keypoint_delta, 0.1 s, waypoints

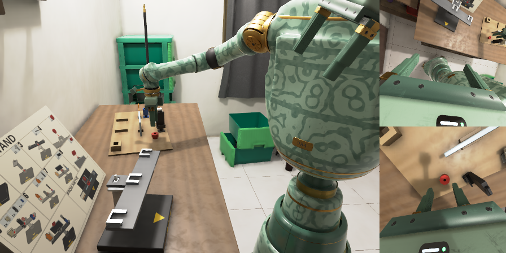R -158 429 1061, 1 100 1, 5 -1 100, 47. L 220 71 470, -40 90 17, -7 -21 97, 110. Base. Camera 1302, 0 39 92, 100 0 0

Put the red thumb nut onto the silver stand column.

R502510508498500502499499501 L500500500500501501500500501 B500500500
